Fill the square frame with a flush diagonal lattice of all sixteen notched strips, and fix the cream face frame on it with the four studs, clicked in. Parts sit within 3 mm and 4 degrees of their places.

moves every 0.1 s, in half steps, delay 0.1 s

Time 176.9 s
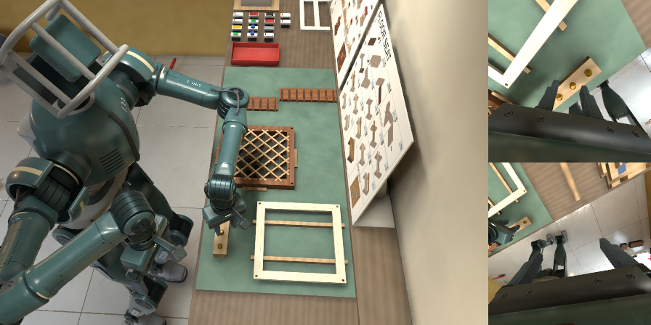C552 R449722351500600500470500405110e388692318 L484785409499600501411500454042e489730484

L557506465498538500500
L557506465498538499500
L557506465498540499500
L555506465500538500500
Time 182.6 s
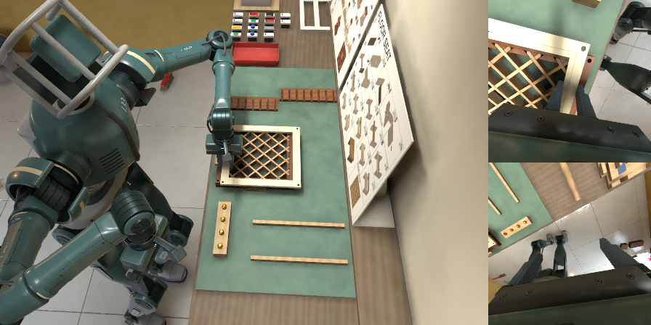C552 R449722351500600500470500405110e388692318 L481790473500600499400500506024e476726548

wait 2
L497500505
L492502510
L486504516500500498500
L480504519
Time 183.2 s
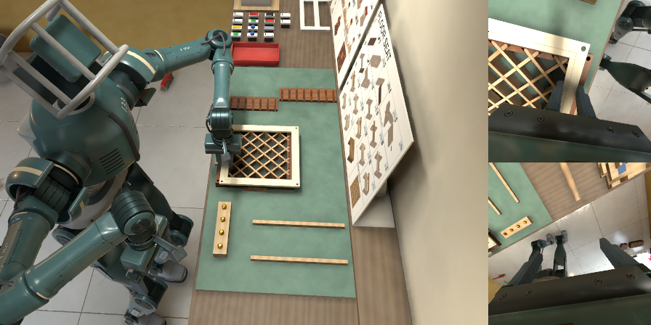C552 R449722351500600500470500405110e388692318 L480791474500600499400500506024e475726549

L484504517
L488502511
L495502505
L499504502
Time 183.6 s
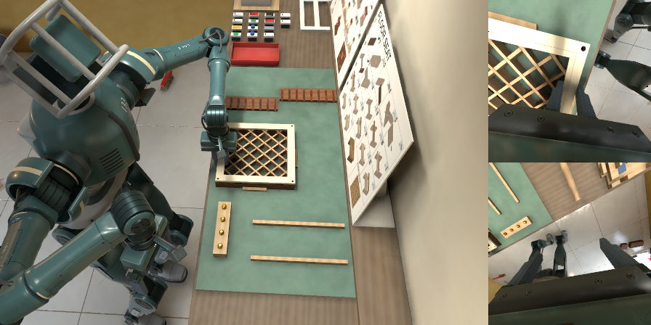C552 R449722351500600500470500405110e388692318 L477791477501600498400501506024e472726552

L500504500
L502504500
hold
L500502500
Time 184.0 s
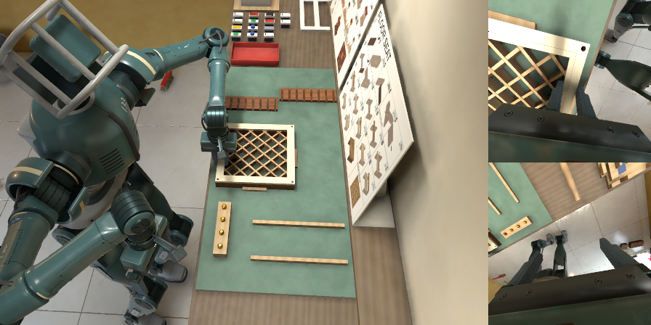C552 R449722351500600500470500405110e388692318 L477792477501600498400501506024e472727552

L500502500
hold
hold
L500500500
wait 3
L500500500500500500512
hold
hold
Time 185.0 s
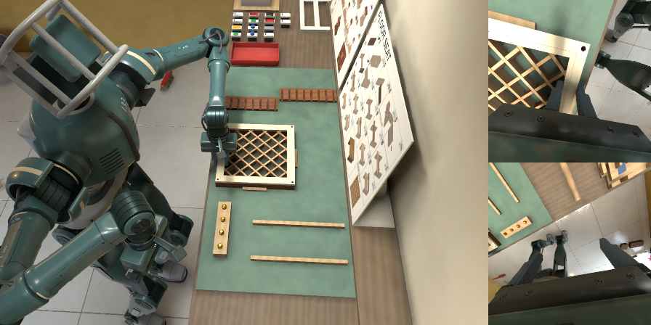C552 R449722351500600500470500405110e388692318 L477793477501600498400501506031e472727552

hold
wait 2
L500492500500500500492
L500482498
L501468487
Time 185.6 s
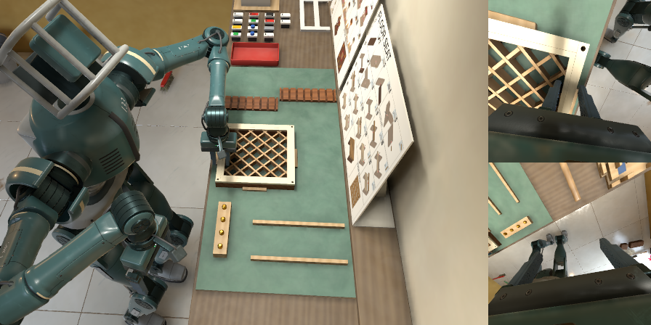C552 R449722351500600500470500405110e388692318 L477791477501600498400501506030e472727552

L503462470500502500500
L506474441
L509492413
L510502401502498500500
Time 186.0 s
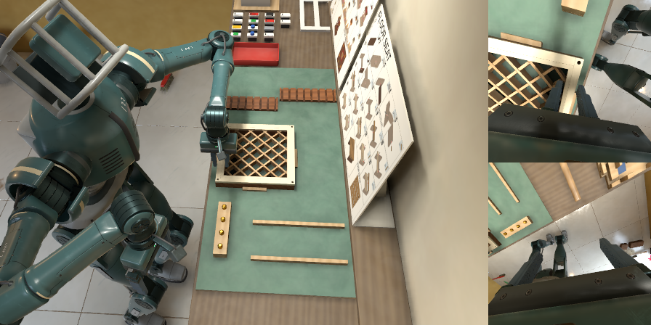C552 R449721352500600500470500405110e388692318 L477786468501600498400501507028e477726546

L509504399
L508502401502500500500
L507502407e529504404
L508502424
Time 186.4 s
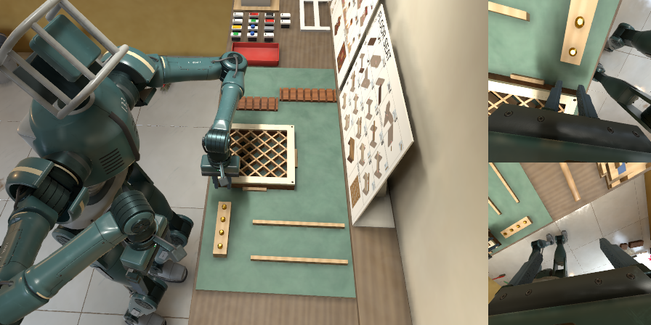C552 R449722351500600500470500405110e388692318 L479786447501600500400501506028e488730523

L507502438
L504500458
L503500470
L500502485500500500500
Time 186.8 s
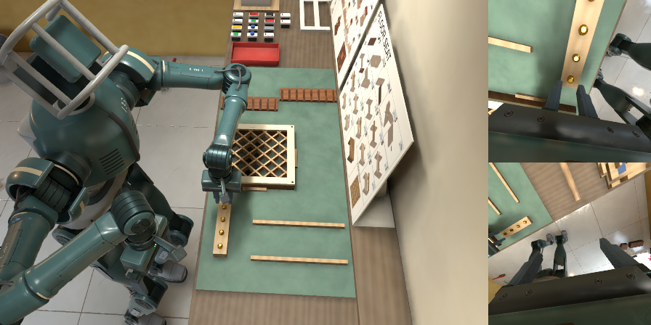C552 R449722351500600500470500405110e388692318 L481786435501600500400501506028e490730510

L501506496
hold
L500504500
hold
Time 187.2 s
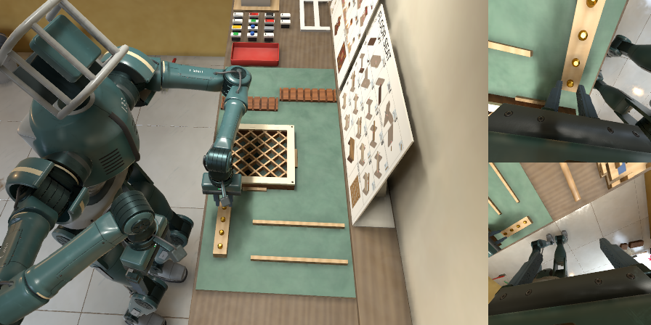C552 R449722352500600500470500405110e388692318 L481787433501600500400501506028e491731507

hold
hold
L500506502
L499512502
L499518502
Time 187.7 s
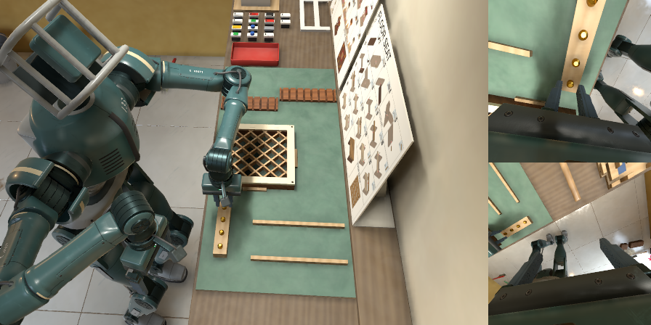C552 R449722351500600500470500405110e388692318 L481788434501600500400501506028e490731508

L499522502
L499520502
L500514500499500502500
L500506500
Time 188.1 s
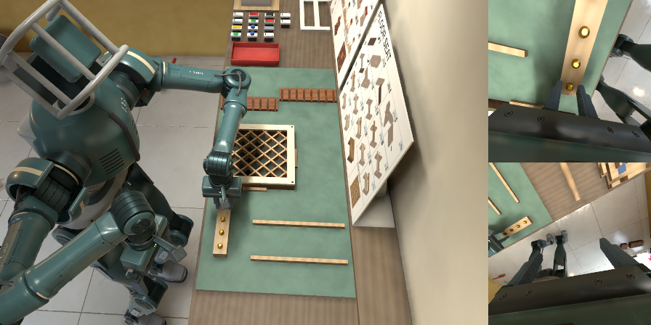C552 R449722351500600500470500405110e388692318 L480792434501600500400501506028e490733508

hold
hold
L500500500500500500472
hold
hold
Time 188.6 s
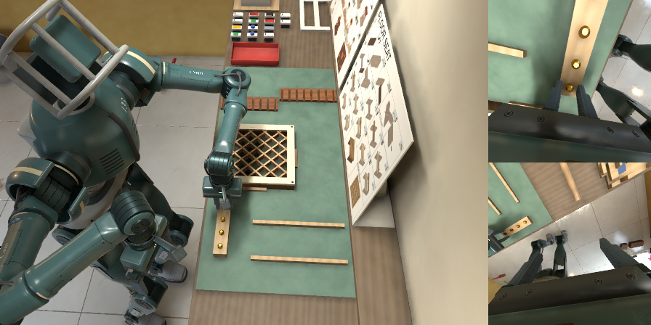C552 R449722351500600500470500405110e388692318 L480793434500600500400500506023e490733508

hold
hold
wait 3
L500490500
L500478500
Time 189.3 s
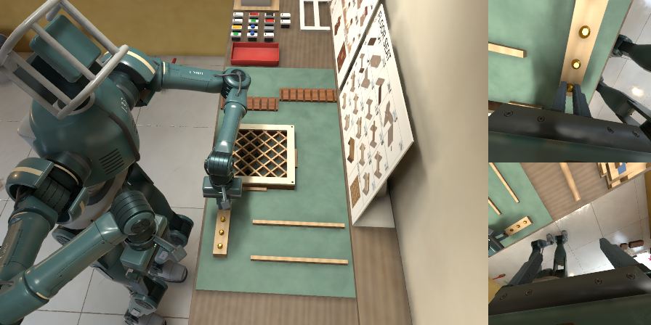C552 R449722351500600500470500405110e388692318 L480793434500600500400500506013e490733508

L500460502
L498448507
L492452535
L484470568
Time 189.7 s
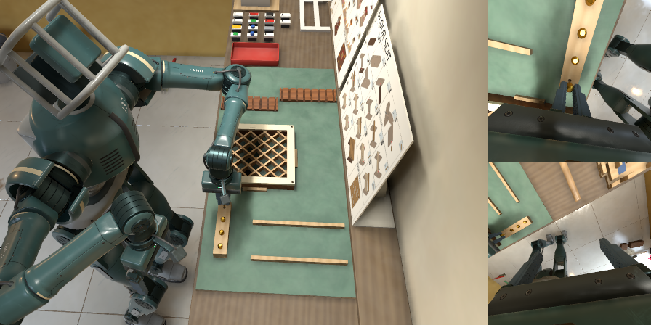C552 R449722351500600500470500405110e388692318 L480785435500600500400500506013e491730509

L482486583
L480496585
L481502573502500500500
L484502560
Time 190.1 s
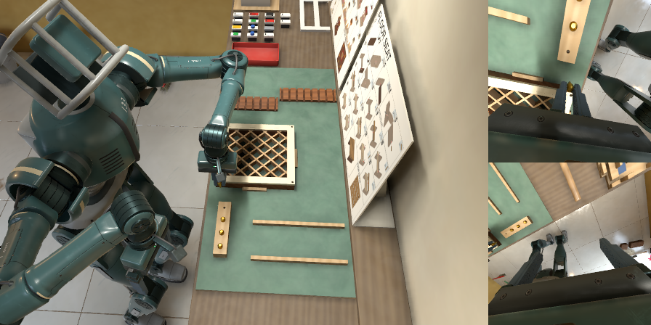C552 R449721352500600500470500405110e388692318 L477781451500600499400500506013e488727525

L491506537
L495508520
L498510509
L500508502
